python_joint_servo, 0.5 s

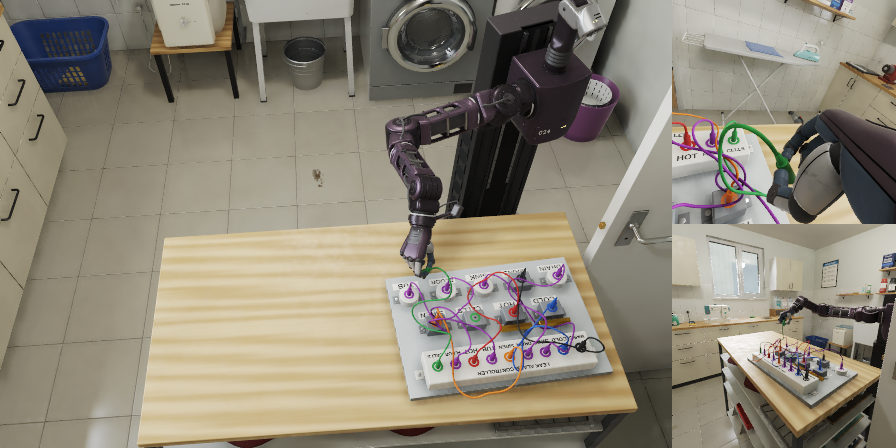R joints 61 91 -44 86 69 -62 59, 475 -568 201, 39 16 -91, 57 -81 10, 1, tips 14 29 89, 16 47 92, 6 38 53, -8 36 47, -18 35 43. Torso joints 635. Base. Camera 1162 -1000 1427, -58 18 -79, 33 94 -3
arm.servo_j([1.059, 1.581, -0.772, 1.493, 1.203, -1.077, 1.030])
arm.gripper.move(0.001)
arm.move_thumb(0.014, 0.029, 0.089)
arm.move_index(0.016, 0.047, 0.092)
arm.move_middle(0.006, 0.038, 0.053)
arm.move_ring(-0.008, 0.036, 0.047)
arm.move_little(-0.018, 0.035, 0.043)
torso.move(0.635)
base.move(0.000, 0.000, 0.000)

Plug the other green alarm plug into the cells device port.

arm.servo_j([0.934, 1.564, -0.872, 1.744, 0.956, -0.753, 1.691])
arm.gripper.move(0.000)
arm.move_thumb(0.017, 0.035, 0.087)
arm.move_index(0.017, 0.040, 0.087)
arm.move_ring(-0.008, 0.035, 0.047)
